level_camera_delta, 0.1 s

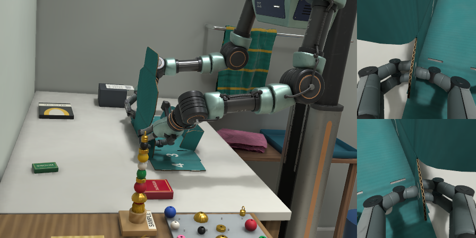R -105 440 1554, -20 69 -69, -98 -18 11, 0, tips 0 -5 127, 12 10 130, -12 11 132. L -39 437 1263, -45 68 57, 86 18 47, 0, tips 0 6 128, 12 -10 129, -12 -10 131. Base. Camera 1270, 3 27 96, 99 -11 0

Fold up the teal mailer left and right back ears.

R509501500499518492500t500514489i500483490m500492495 L501500499499500500500t500485486i500513494m500509493 B500500500
